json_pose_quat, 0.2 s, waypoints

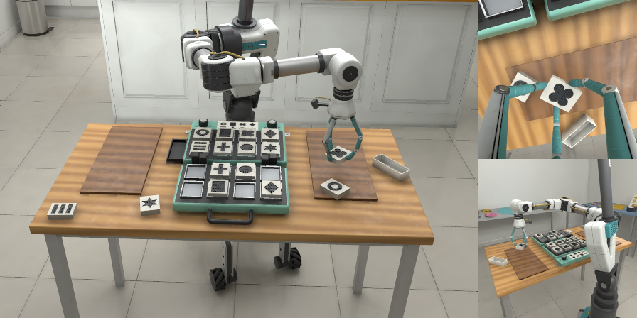R 624 85 80, 1 0 -100, -40 92 0, 55, tips 0 -31 198, 31 16 199, -32 16 199. Base. Camera 1865 -728 976, -79 31 -53, 36 93 0
{"arm": {"position": [0.624, 0.085, 0.080], "rotation": [0.003, -0.205, 0.979, 0.002], "gripper": 0.055, "thumb": [0.000, -0.031, 0.198], "index": [0.031, 0.016, 0.199], "middle": [-0.032, 0.016, 0.199]}, "base": [0.000, 0.000, 0.000]}

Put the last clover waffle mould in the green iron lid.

{"arm": {"position": [0.631, 0.028, 0.103], "rotation": [0.003, -0.269, 0.963, 0.003], "gripper": 0.040, "thumb": [0.000, -0.022, 0.196], "index": [0.010, 0.008, 0.194], "middle": [-0.010, 0.008, 0.194]}}
